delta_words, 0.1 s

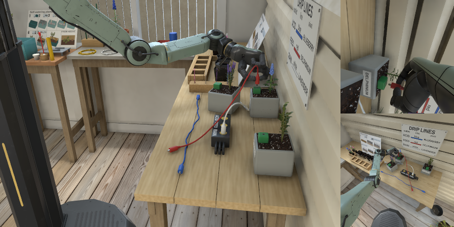R 317 434 1175, 10 48 -87, 99 -6 8, 1, tips 22 41 128, 24 69 131, 8 54 76, -14 51 67. Base. Camera 1385, -2 43 90, 100 5 0

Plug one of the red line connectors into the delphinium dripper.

R down 5 tipnear 1 close 1t502512494i503488494m500500500r500499500 B500500500
